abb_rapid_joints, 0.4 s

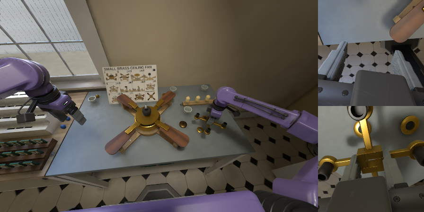R joints 104 72 66 106 -60 -95 4, 476 -357 125, 0 -1 -100, 86 -52 1, 40. L joints 168 65 27 117 -26 -110 56, 411 329 310, 0 0 -100, -25 -97 0, 79. Torso joints 761. Base. Camera 129 -7 675, 66 -6 -75, -9 -100 0
T_ROB_R: MoveAbsJ [104.4,71.7,66.5,106.5,-60.2,-95.4,3.7], vmax, fine, tool0;
T_ROB_R: g_MoveTo 39.9;
T_ROB_L: MoveAbsJ [168.4,64.8,26.7,117.1,-26.5,-109.8,56.5], vmax, fine, tool0;
T_ROB_L: g_MoveTo 78.8;
Set_torso [760.9];
Set_base [0.0,0.0,0.0];

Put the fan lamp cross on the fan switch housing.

T_ROB_R: MoveAbsJ [107.3,55.1,70.9,104.1,-50.8,-100.3,10.0], vmax, fine, tool0;
T_ROB_R: g_MoveTo 29.5;
T_ROB_L: MoveAbsJ [168.4,65.1,26.5,117.2,-26.8,-109.7,56.4], vmax, fine, tool0;
Set_torso [762.3];
Set_base [0.2,0.0,0.0];
